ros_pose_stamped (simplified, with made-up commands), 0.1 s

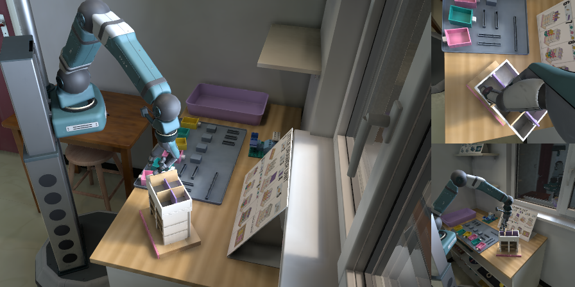R 236 -455 238, -61 -6 -79, 77 17 -61, 0, tips 52 50 116, 19 56 124, 5 40 64. Base. Camera 49 -1319 948, 34 75 -56, 92 -38 5
pose: {position: {x: 0.2357, y: -0.4548, z: 0.2381}, orientation: {x: -0.599, y: -0.731, z: 0.231, w: 0.229}}
gripper: {position: 0.0000}
thumb: {thumb_x: 0.0517, thumb_y: 0.0499, thumb_z: 0.1159}
index: {index_x: 0.0189, index_y: 0.0556, index_z: 0.1238}
middle: {middle_x: 0.0054, middle_y: 0.0401, middle_z: 0.0640}
base: {forward: 0.0000, left: 0.0000, turn_left: 0.000}

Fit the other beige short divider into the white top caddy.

pose: {position: {x: 0.2320, y: -0.4528, z: 0.2271}, orientation: {x: -0.577, y: -0.747, z: 0.226, w: 0.240}}
thumb: {thumb_x: 0.0503, thumb_y: 0.0494, thumb_z: 0.1160}
index: {index_x: 0.0189, index_y: 0.0559, index_z: 0.1239}
middle: {middle_x: 0.0053, middle_y: 0.0401, middle_z: 0.0639}
base: {forward: -0.0001, left: 0.0000, turn_left: -0.001}
